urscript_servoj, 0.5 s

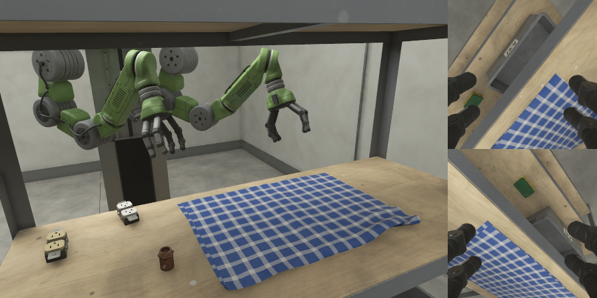R joints -46 -21 75 87 95 163 4, 396 71 1062, 38 14 -91, -74 64 -21, 88, tips 19 -52 147, 18 52 147, -18 52 147, -18 -52 147. L joints 48 -24 82 79 74 -151 -120, 396 481 1056, 38 14 -92, 71 60 38, 89, tips 18 52 147, 18 -52 147, -18 -52 147, -18 52 147. Torso joints 723. Camera 1174 -61 1298, -89 34 -30, 37 93 -4
servoj([-0.8099, -0.3691, 1.3029, 1.5117, 1.6627, 2.8434, 0.0708]) # right
rq_move(77) # right
set_thumb([0.019, -0.052, 0.147]) # right
set_index([0.018, 0.052, 0.147]) # right
set_middle([-0.018, 0.052, 0.147]) # right
set_ring([-0.018, -0.052, 0.147]) # right
servoj([0.8387, -0.4263, 1.4225, 1.3716, 1.2886, -2.6283, -2.1013]) # left
rq_move(76) # left
set_thumb([0.018, 0.052, 0.147]) # left
set_index([0.018, -0.052, 0.147]) # left
set_middle([-0.018, -0.052, 0.147]) # left
set_ring([-0.018, 0.052, 0.147]) # left
set_torso([0.723])

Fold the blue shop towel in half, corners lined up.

servoj([-0.8900, -0.5637, 1.5531, 1.4114, 1.6350, 2.8509, 0.1643]) # right
rq_move(41) # right
set_thumb([0.019, -0.061, 0.147]) # right
set_index([0.018, 0.061, 0.147]) # right
set_middle([-0.018, 0.061, 0.147]) # right
set_ring([-0.018, -0.061, 0.147]) # right
servoj([0.9106, -0.5611, 1.5805, 1.3473, 1.4022, -2.7388, -2.0392]) # left
rq_move(41) # left
set_thumb([0.018, 0.061, 0.147]) # left
set_index([0.018, -0.061, 0.147]) # left
set_middle([-0.018, -0.061, 0.147]) # left
set_ring([-0.018, 0.061, 0.147]) # left
set_torso([0.726])
